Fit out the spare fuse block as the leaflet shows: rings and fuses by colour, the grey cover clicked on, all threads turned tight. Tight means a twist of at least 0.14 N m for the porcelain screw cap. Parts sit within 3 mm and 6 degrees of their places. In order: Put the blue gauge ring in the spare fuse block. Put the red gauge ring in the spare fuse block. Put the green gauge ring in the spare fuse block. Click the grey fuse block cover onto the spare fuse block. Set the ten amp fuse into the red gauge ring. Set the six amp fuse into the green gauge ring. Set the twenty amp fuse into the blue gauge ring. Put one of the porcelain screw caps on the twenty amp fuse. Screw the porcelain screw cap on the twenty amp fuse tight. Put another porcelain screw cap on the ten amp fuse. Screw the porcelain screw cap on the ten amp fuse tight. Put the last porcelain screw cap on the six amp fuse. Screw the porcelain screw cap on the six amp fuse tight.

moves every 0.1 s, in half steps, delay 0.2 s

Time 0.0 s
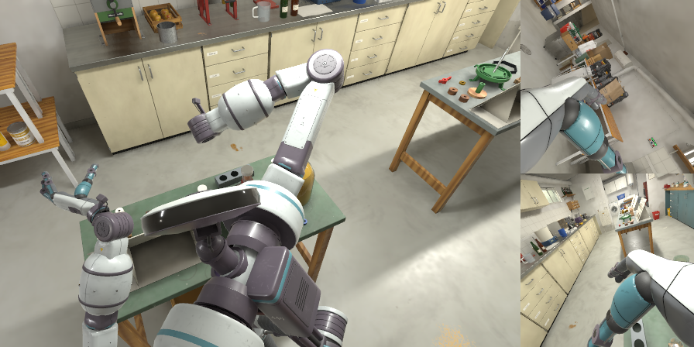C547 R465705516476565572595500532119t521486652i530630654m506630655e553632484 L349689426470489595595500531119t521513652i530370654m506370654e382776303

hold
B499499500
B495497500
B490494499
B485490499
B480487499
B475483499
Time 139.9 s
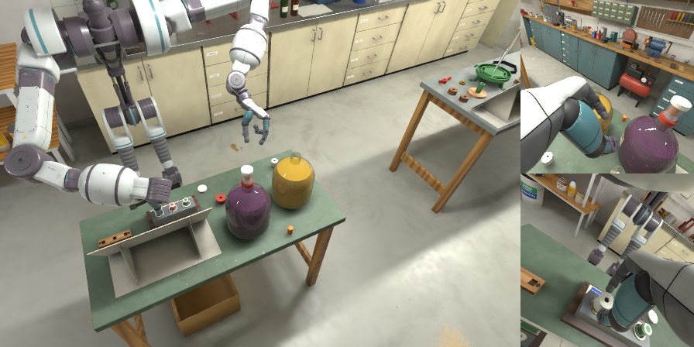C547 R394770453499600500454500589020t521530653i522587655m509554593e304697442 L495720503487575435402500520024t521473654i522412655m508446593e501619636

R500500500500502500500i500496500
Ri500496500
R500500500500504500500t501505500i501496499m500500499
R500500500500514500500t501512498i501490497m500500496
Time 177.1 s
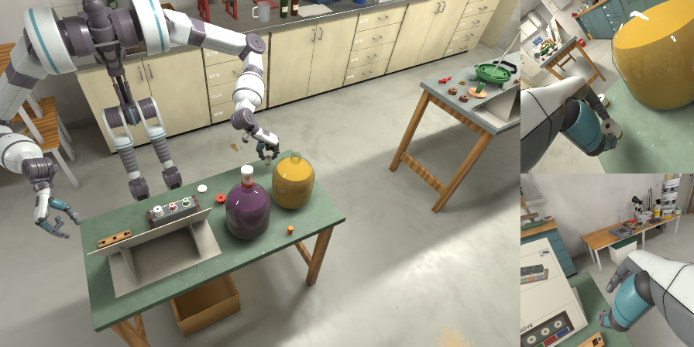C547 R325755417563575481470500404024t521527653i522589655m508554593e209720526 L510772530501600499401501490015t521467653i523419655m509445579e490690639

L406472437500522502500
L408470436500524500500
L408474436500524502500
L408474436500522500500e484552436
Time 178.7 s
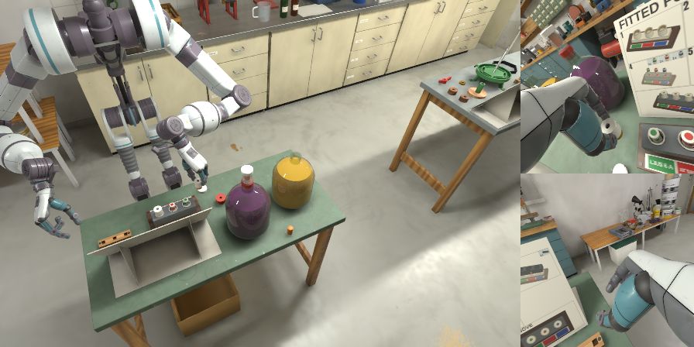C547 R325755417563575481470500404024t521527653i522589655m508554593e209720526 L433755475501600500415501552015t521467653i523419655m509445579e471728583

L408498434498522500500e457512423
L425514449500518502500
L457532471500512502500
L483536489498496502500
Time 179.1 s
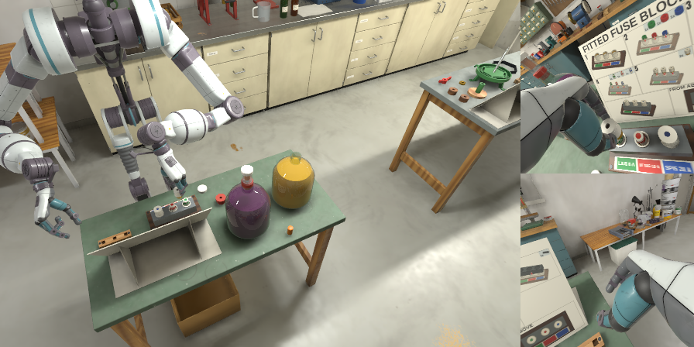C547 R325755417563575481470500404024t521527653i522589655m508554593e209720526 L411755460501600500426501567015t521467653i523419655m509445579e460732563

L498522500498476500500
L500504502498466500500
L500500500500472500500
L500502500500482500500e483506487
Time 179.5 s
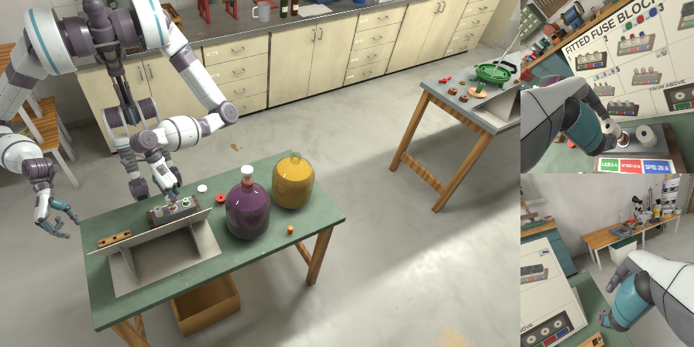C547 R325755417563575481470500404024t521527653i522589655m508554593e209720526 L408760458501600500423501564015t521467653i523419655m509445579e456735563

L500502502500486500500
L498498498498486498500e464520496
L492494493498486498500e396562519
L498498498500486500500e343586540
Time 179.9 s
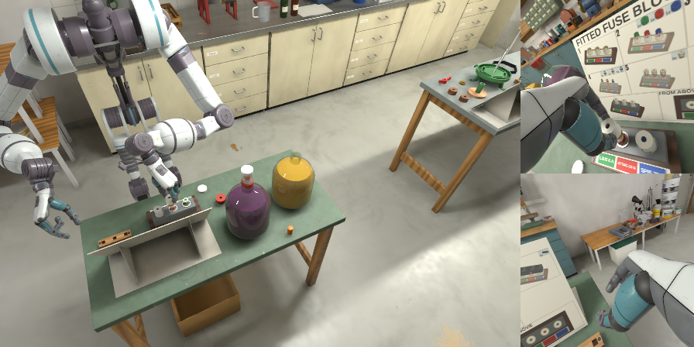C547 R325755417563575481470500404024t521527653i522589655m508554593e209720526 L407760458500600499414501551015t521467653i523419655m509445579e451737560

L502504508502484500500e365566536
L506506507502482498500e411536515
L504500501499476496500e392530503
L504504501500468498500e355532503
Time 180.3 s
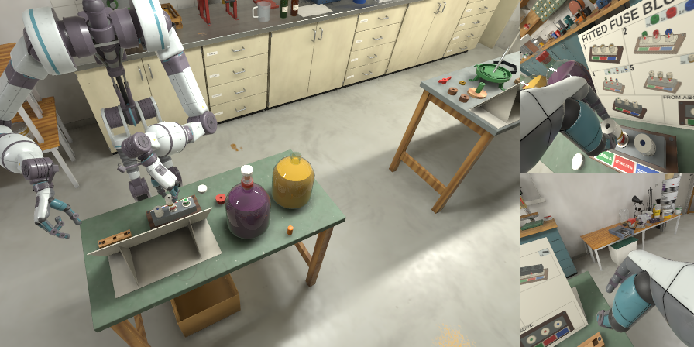C547 R325755417563575481470500404024t521527653i522589655m508554593e209720526 L407760458499600499409499542015t521467653i523419655m509445579e428750565

L498502502502476498500e385520500
hold
L500500500499498496500
hold
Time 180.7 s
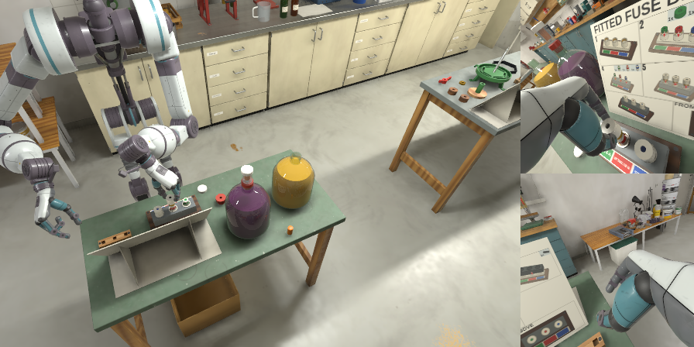C547 R325755417563575481470500404024t521527653i522589655m508554593e209720526 L408760458500600500403500524015t521467653i523419655m509445579e404755566

hold
L497508505499500494500
L492516508496500491500
L493524508496500493500
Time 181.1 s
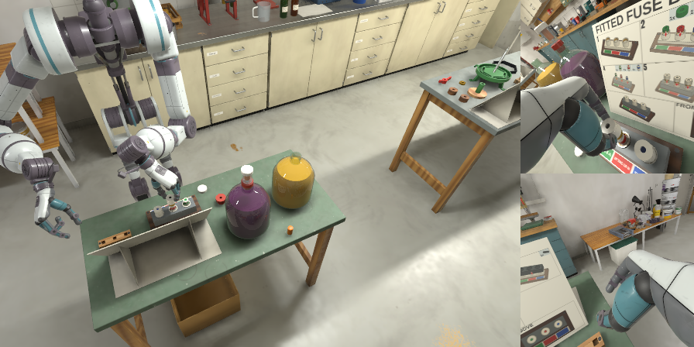C547 R325755417563575481470500404024t521527653i522589655m508554593e209720526 L408760458501600499403501524015t521467653i523419655m509445579e404755566

L500526502
L502530500
L500532500
L498526500
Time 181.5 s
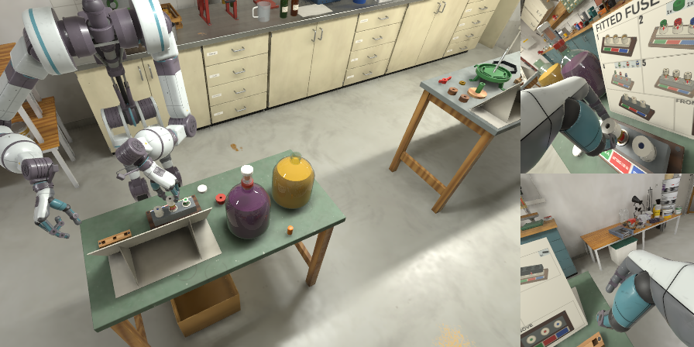C547 R325755417563575481470500404024t521527653i522589655m508554593e209720526 L407764459505600497403506524015t521467653i523419655m509445579e404756570

L500518500
hold
hold
L500502500
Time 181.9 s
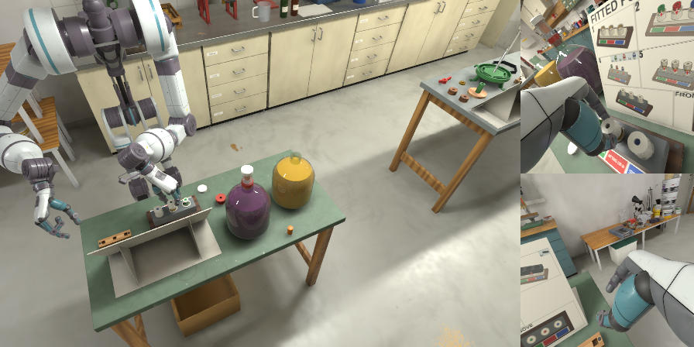C547 R325755417563575481470500404024t521527653i522589655m508554593e209720526 L407769459505600498403506524015t522467653i523419655m509445579e403757572

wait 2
L500500500500496500500
L500498500500492500500
L500496500500490500500
L500496500500490500500
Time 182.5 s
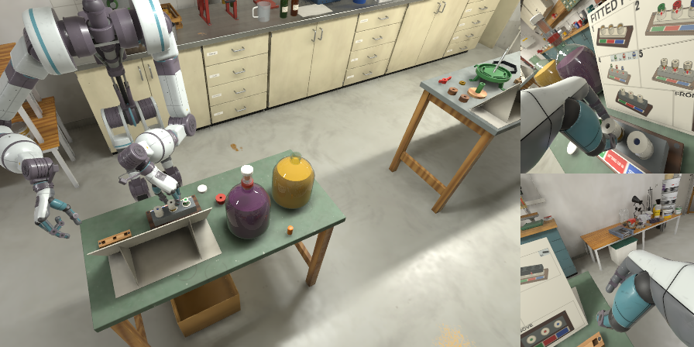C547 R325755417563575481470500404024t521527653i522589655m508554593e209720526 L407769459505600498403506523015t521467653i523419655m509445579e403757572

L500496500500492500500
hold
R500500500 L502500500500502498500e512500499
L502502500500510498500
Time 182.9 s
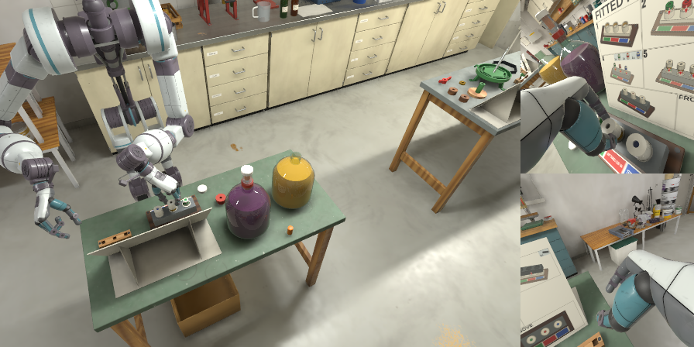C547 R325755417563575481470500404024t521527653i522589655m508554593e209720526 L407769459505600498402505516015t521467653i523419655m509445579e400757570

L502502500500522500500
L502502500500530500500
L502502502500538500500
L502502502500542500500
